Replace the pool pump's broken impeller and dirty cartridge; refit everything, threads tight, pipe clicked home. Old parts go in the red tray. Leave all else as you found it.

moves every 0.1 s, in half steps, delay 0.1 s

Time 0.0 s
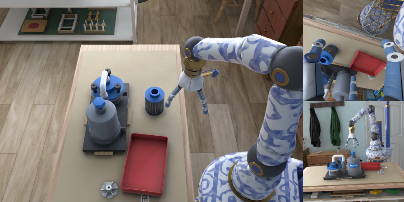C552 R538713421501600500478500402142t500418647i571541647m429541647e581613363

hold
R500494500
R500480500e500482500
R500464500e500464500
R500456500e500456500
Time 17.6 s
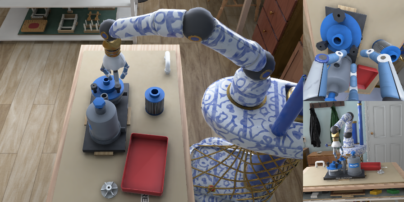C552 R467722455500600500594500466040t500472647i524514646m476514647e537630425

R500514500e495508491
R502528499e491516484
R502532499e490516489
R501526502e494512496
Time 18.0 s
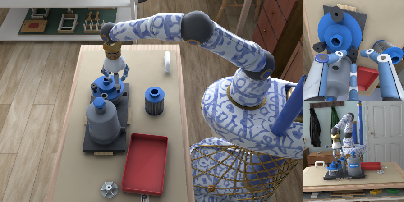C552 R467727455500600500594500466040t500472647i524514646m476514647e535633423

R501516502
hold
hold
hold
R500502500t500506500i496498500m505497500
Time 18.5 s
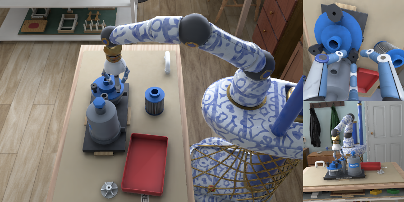C552 R467729455500600500594500466040t500472647i524514646m476514647e534634423

R500506500
Rt500506500i496498500m505497500
Rt500506500i496498500m505497500
Rt500506500i496498500m505497500
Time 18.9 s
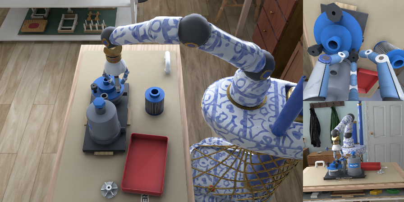C552 R467730455500600500594500466029t500479647i520512646m480511647e534634423

Rt500506500i496497500m505497500
Rt500500499i496497500m501499499
R503500501t500504498i497498499m505497498
Rt500508496i494496496m509495495
Rt500508497i495497497m508496496
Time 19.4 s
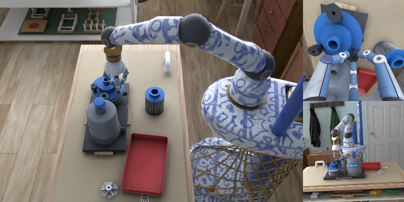C552 R467730456500600500594500466023t500481647i517510646m483510647e534634423

Rt500505499i498499499m505497498
Rt500501500i499500500m501499500
Rt500499500i501500501m499500501
Rt500498499i501501500m498501500
Rt500498499i502501500
Rt500497500i503501500m497502500
Rt500495500i504502500m496502500
Rt500496500m497502500
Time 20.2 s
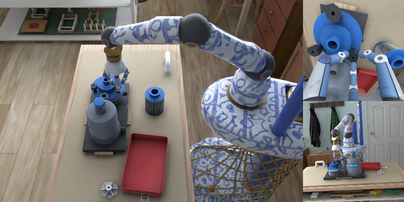C552 R467730456500600500594500466031t500477647i520512647m479512647e534634423

Rt500498500i501501500m499501499
hold
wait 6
R500506500500498500500t500506500i496497500m504498500
R500512500
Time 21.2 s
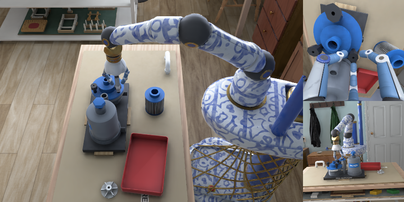C552 R467730456500600500594500466034t500475647i521513647m478513647e534634423

Rt500506500i495497500m504497500
R500500500t500506500i495497500m504497500
Rt500502499i498499499m501499499
R500500500501494502500t500513494i485491492m515491492
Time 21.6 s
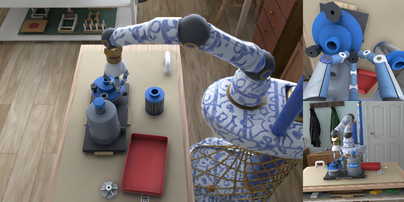C552 R467731456500600500594500467025t500480648i518510648m482511647e534635423

R500500500501468502500t500524486i472484480m528484481
R500498500500438500500t500530481i465479471m535480472
R500498500500414500500
R502496499500394500500m533480473
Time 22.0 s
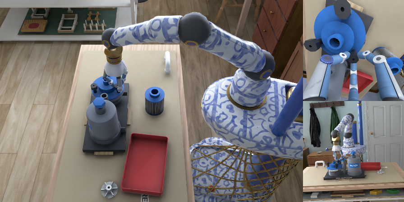C552 R467732456500600500600500491021t500482646i515510646m484510646e534633424

R502496499501388502500i467479473
R502496499501388502500m532480474
R503496501502384499500
R503496501502384499500
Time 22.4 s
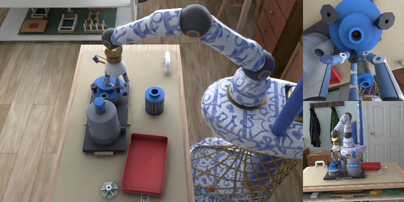C552 R467732455500600500574500568020t500482646i515510646m484510645e535631431

R503496501500386500500
R503496501500386500500
R503496501500384500500
R503496501500384500500
